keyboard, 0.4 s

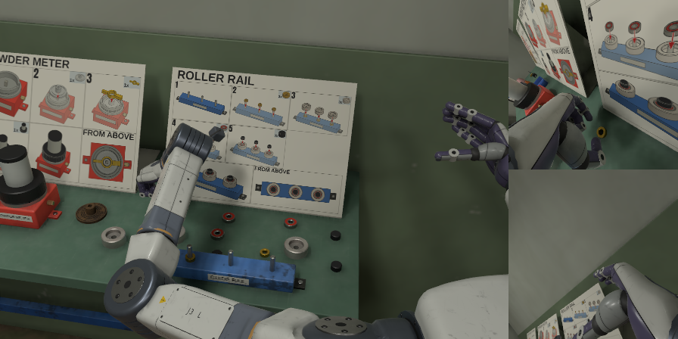R 347 461 793, -94 -4 35, 34 -31 89, 96, tips 15 -12 123, 21 106 124, 4 106 125, -13 107 122, -28 104 102. L -186 733 929, 1 100 0, 79 -1 -62, 18, tips 17 -24 107, 17 -69 108, 6 -44 74, -10 -40 66, -21 -39 59. Base. Camera 1640, 1 57 82, 100 -2 0

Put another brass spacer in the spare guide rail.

L> f2
